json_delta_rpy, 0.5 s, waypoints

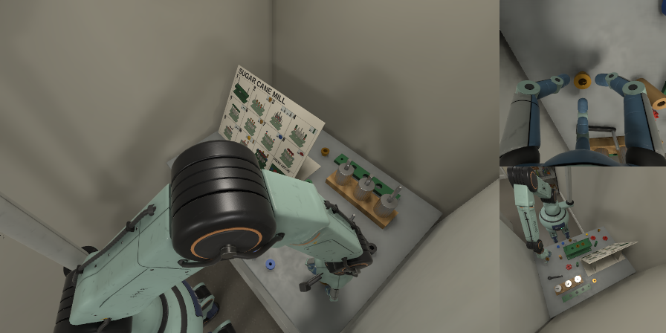R 414 -224 889, 0 0 -100, 63 78 0, 45, tips 0 -31 146, 26 15 147, -27 15 146. Base. Camera 193 -245 1659, 32 48 -82, 77 -63 -7

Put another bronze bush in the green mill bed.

{"arm": {"position": {"x": 1.5, "y": -1.3, "z": -22.0}, "rotation": {"roll": -0.3, "pitch": -0.4, "yaw": 0.0}, "grip": 0.31, "thumb": {"thumb_x": 0.0, "thumb_y": 0.7, "thumb_z": 0.0}, "index": {"index_x": 0.2, "index_y": 0.2, "index_z": 0.1}, "middle": {"middle_x": -0.1, "middle_y": 0.0, "middle_z": -0.1}}, "base": {"forward": 0.5, "left": -0.5, "turn_left": 0.0}}
